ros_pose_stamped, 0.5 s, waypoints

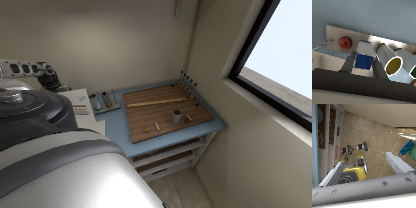R 249 -205 406, 0 0 -100, 0 -100 0, 110. L 91 735 106, 0 1 -100, 91 -41 -1, 41. Base. Head 43 44. Camera 100 56 540, 53 49 -69, 68 -73 0
right_pose: {position: {x: 0.2490, y: -0.2050, z: 0.4058}, orientation: {x: 1.000, y: 0.000, z: 0.000, w: 0.000}}
right_gripper: {position: 0.1100}
left_pose: {position: {x: 0.0906, y: 0.7350, z: 0.1058}, orientation: {x: -0.840, y: -0.542, z: -0.003, w: 0.007}}
left_gripper: {position: 0.0414}
base: {forward: 0.0000, left: 0.0000, turn_left: 0.000}
head: {pan: 0.751, tilt: 0.760}

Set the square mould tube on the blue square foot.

right_pose: {position: {x: 0.2491, y: -0.2050, z: 0.4059}, orientation: {x: 1.000, y: 0.000, z: 0.000, w: 0.000}}
left_pose: {position: {x: 0.0908, y: 0.7350, z: 0.1040}, orientation: {x: -0.840, y: -0.542, z: -0.003, w: 0.006}}
left_gripper: {position: 0.0304}
base: {forward: -0.0001, left: 0.0000, turn_left: 0.000}
